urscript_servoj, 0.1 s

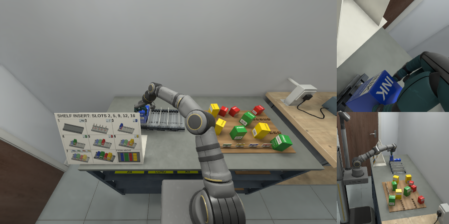R joints -4 59 46 54 -8 57 -58, 537 333 132, 0 0 -100, 7 100 0, 25, tips 14 13 104, 12 64 105, 5 37 53. Torso joints 559. Base. Head 0 46. Camera 21 159 682, 70 0 -72, 0 -100 0
servoj([-0.0669, 1.0214, 0.8105, 0.9445, -0.1354, 0.9884, -1.0088])
rq_move(176)
set_thumb([0.014, 0.013, 0.104])
set_index([0.012, 0.064, 0.105])
set_middle([0.005, 0.037, 0.053])
set_torso([0.559])
set_base([0.000, 0.000, 0.0000])
set_head([-0.0002, 0.8008])

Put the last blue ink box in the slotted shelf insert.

servoj([-0.0887, 1.0746, 0.8071, 0.8758, -0.1436, 1.0190, -1.0487])
rq_move(224)
set_thumb([0.014, 0.031, 0.101])
set_index([0.015, 0.047, 0.102])
